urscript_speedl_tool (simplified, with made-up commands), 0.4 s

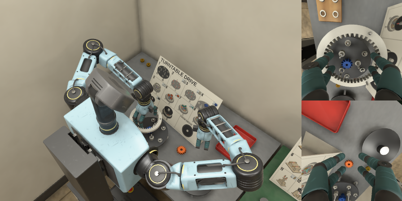R 194 1158 649, 0 100 0, -25 0 -97, 30, tips 19 -23 131, 19 23 131, -19 23 131, -19 -23 131. L -71 1177 808, -1 100 1, 67 0 74, 84, tips 19 51 132, 19 -50 132, -19 -50 132, -19 51 132. Base. Camera 1310, -3 79 61, 100 4 0

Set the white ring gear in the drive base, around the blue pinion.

right: speedl(in_tool([0.002, 0.001, 0.000, 0.00, 0.00, 0.00]), a=5)
right: rq_move(187)
right: set_thumb([0.000, 0.000, 0.000])
right: set_index([0.000, 0.000, 0.000])
right: set_middle([0.000, 0.000, 0.000])
right: set_ring([0.000, 0.000, 0.000])
left: speedl(in_tool([-0.055, -0.027, 0.026, 0.02, -0.01, 0.06]), a=5)
left: rq_move(0)
left: set_thumb([0.000, 0.003, -0.002])
left: set_index([0.000, -0.005, -0.005])
left: set_middle([0.000, -0.005, -0.005])
left: set_ring([0.000, 0.008, -0.005])
set_base([0.000, 0.000, 0.000])
